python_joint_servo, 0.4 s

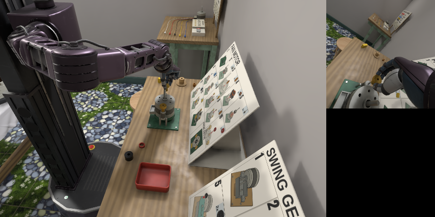R joints 102 42 -108 108 101 -41 -9, 474 -34 139, 1 1 -100, 33 94 1, 17, tips 12 25 104, 20 56 105, 6 53 105, -8 36 47, -18 35 43. Torso joints 636. Base. Camera 542 -719 578, -9 77 -63, 99 12 0
arm.servo_j([1.778, 0.730, -1.885, 1.888, 1.756, -0.708, -0.162])
arm.gripper.move(0.017)
arm.move_thumb(0.012, 0.025, 0.104)
arm.move_index(0.020, 0.056, 0.105)
arm.move_middle(0.006, 0.053, 0.105)
arm.move_ring(-0.008, 0.036, 0.047)
arm.move_little(-0.018, 0.035, 0.043)
torso.move(0.636)
base.move(0.000, 0.000, 0.000)

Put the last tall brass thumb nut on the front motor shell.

arm.servo_j([1.771, 0.734, -1.881, 1.889, 1.771, -0.717, -0.185])
arm.gripper.move(0.003)
arm.move_thumb(0.013, 0.027, 0.104)
arm.move_index(0.020, 0.054, 0.105)
arm.move_middle(0.006, 0.052, 0.104)
arm.move_ring(-0.008, 0.035, 0.050)
arm.move_little(-0.017, 0.034, 0.045)
